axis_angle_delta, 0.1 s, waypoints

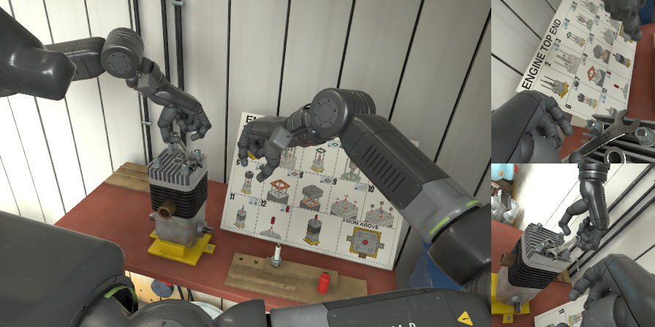R 455 -185 271, 13 23 -96, 48 84 26, 17, tips 15 25 124, 15 69 125, 7 43 74, -10 41 66, -21 40 59. L 524 -14 255, 0 0 -100, -67 74 0, 11, tips 17 -29 107, 18 -65 108, 6 -43 75, -10 -40 66, -22 -39 60. Base. Camera -108 -326 633, 82 23 -52, 30 -95 5

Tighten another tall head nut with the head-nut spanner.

right position: 0.0 0.0 0.1; rotation: -0.67 0.74 -0.05 0.3; gripper: 1.6; thumb: 0.0 0.0 0.0; index: 0.0 0.0 0.0; middle: 0.0 0.0 0.0; ring: 0.0 0.0 -0.1; little: -0.1 0.0 -0.1
left position: 0.0 0.0 -0.6; rotation: 0.34 -0.04 0.94 0.8; gripper: 1.1; thumb: 0.0 0.0 0.0; index: 0.0 0.0 0.0; middle: -0.1 0.1 0.0; ring: 0.0 0.0 0.0; little: 0.0 0.0 0.0
base: 0.0 0.0 0.0
